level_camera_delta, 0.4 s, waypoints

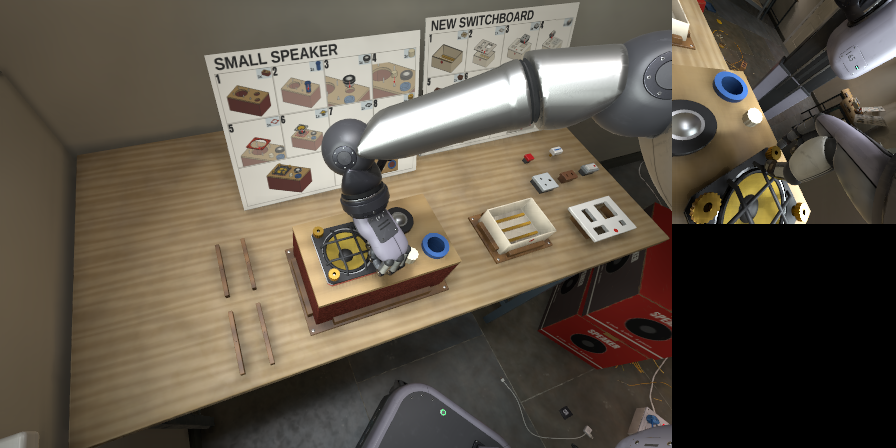R 116 485 232, -1 100 0, 64 0 -77, 11, tips 12 23 104, 13 57 105, 5 37 63, -8 34 55. Base. Camera 630, 8 85 52, 100 -9 0

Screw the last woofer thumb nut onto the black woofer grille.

R500500500500500500489t500505499i500494499m500500500r500500500 B500500500
